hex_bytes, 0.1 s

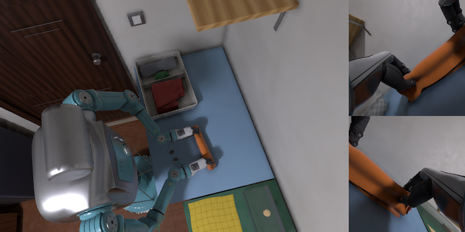R 111 1188 195, 65 72 22, 69 -69 23, 10, tips 15 26 125, 21 51 126, 1 51 127. L 46 1188 365, 65 72 22, -69 69 -23, 10, tips 17 -27 125, 21 -53 126, 7 -52 128. Base. Camera 2044, -7 93 37, 100 7 0

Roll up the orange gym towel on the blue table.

8037FF7F67477FE7F1FFF8008008008008008008008008008018047F78BE7F7805FEE800800800800800800800800800800800800
